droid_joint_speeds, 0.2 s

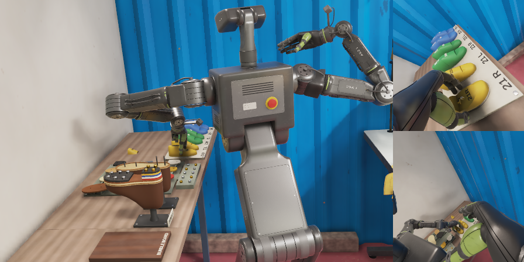R joints 131 117 -57 139 -21 71 -116, 130 -207 485, -11 91 -40, 98 16 8, 96, tips 15 -12 123, 21 106 124, 4 106 125, -13 107 122, -28 104 102. L joints 77 67 -109 131 24 -57 67, 398 233 34, 6 12 -99, -95 30 -2, 48, tips 15 -15 125, 24 -79 126, 6 -77 125, -10 -42 57, -22 -41 52. Torso joints 459. Base. Camera -1520 502 694, 94 -17 -29, -20 -97 -9

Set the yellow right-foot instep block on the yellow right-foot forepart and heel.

[0.00, 0.00, 0.00, 0.00, 0.00, 0.00, 0.00, 0.00, 0.000, 0.000, 0.000, 0.000, 0.000, 0.000, 0.000, 0.000, 0.000, 0.000, 0.000, 0.000, 0.000, 0.000, 0.000, 0.38, 0.24, 0.14, -0.02, 0.71, 0.09, -0.54, 0.43, -0.001, -0.006, 0.000, 0.000, 0.015, 0.000, 0.005, 0.005, 0.001, 0.000, 0.015, 0.008, 0.005, 0.002, 0.022, 0.000, 0.000, 0.000, 0.00]
